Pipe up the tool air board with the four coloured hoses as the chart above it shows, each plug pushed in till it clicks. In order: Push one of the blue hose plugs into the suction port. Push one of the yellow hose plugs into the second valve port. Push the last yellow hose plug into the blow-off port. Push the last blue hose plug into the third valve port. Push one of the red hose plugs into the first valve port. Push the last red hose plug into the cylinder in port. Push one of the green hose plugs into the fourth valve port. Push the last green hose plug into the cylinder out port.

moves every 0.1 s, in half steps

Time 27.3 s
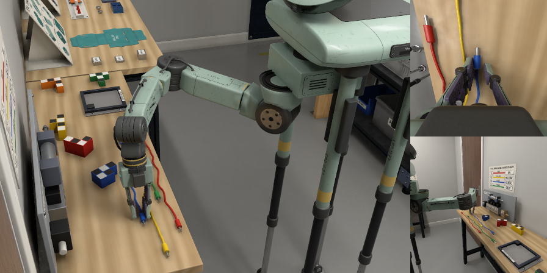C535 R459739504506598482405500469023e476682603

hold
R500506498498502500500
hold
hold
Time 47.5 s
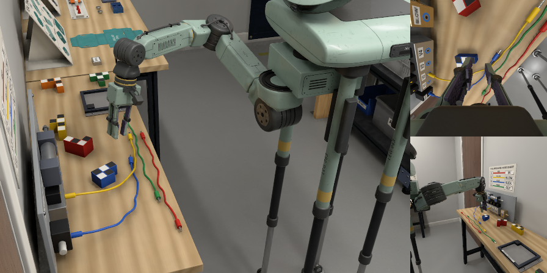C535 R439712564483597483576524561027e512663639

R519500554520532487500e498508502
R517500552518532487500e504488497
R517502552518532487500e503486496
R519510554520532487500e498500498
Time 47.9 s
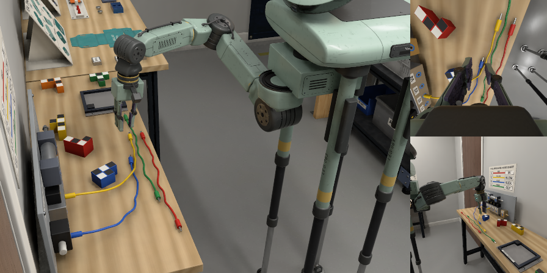C535 R442712575490599499589510544027e512662639

R519522554520530487500
R514540547515524490500
R511552535509516493500
R507542519506508497500
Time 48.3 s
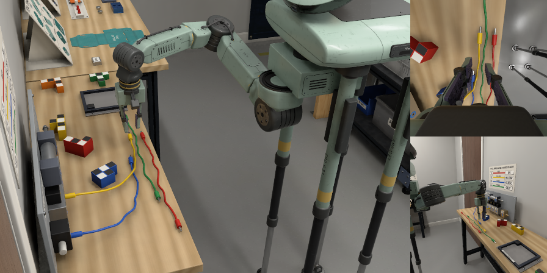C535 R445720584497600509595500530027e513664640

R503520508
hold
hold
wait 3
R488516530504504501495
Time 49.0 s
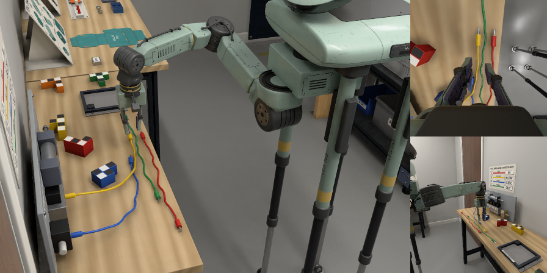C535 R445721585497599510595500530027e513665640

R479534555510506501500
R481558551512508502500e501514506
R490572528510508503500e494516503
R497562510
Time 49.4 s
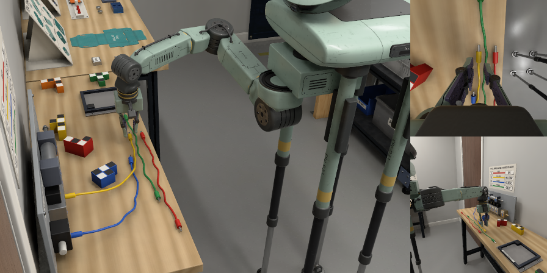C535 R442732593496598518597499525022e513668641

R498542502502502502500
R496520499
R492508497
R488502498
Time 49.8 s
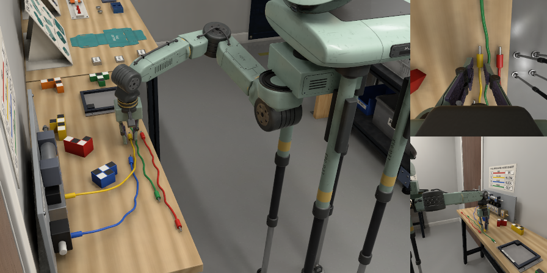C535 R441738593496598519597500524022e511671641

R488502498
R494506499
R498508498
R500506500
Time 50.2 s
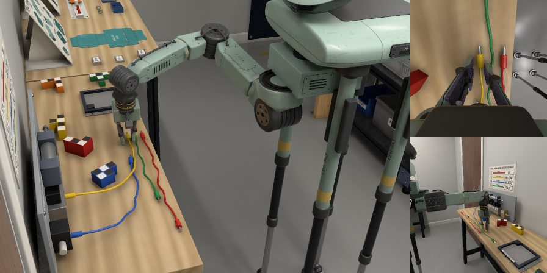C535 R439739593496598519597500524021e510671641

hold
R500504500500500500479
hold
hold
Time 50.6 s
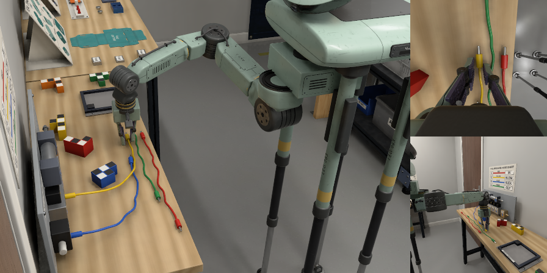C535 R439739593495598518597500524015e510672641

hold
hold
hold
hold
hold
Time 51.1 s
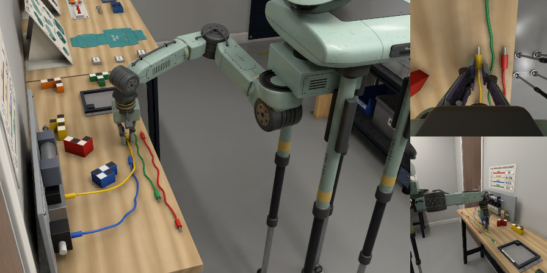C535 R439739593495598519597500524013e510672641

R502464498
R501426496498496500500e509468495
R501408496493486505500e527464504
R502416498485476508500e538480515
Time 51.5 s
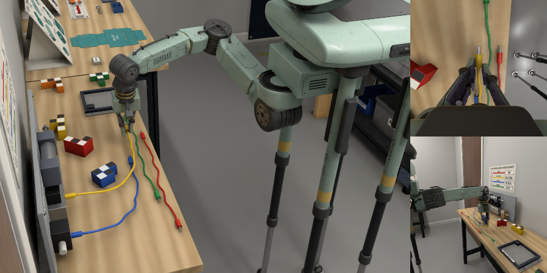C535 R440727592493598516596502528013e513667641

R500428500481470509500
R500442498481468509500
R495448493481466511500
R490450489479466511500
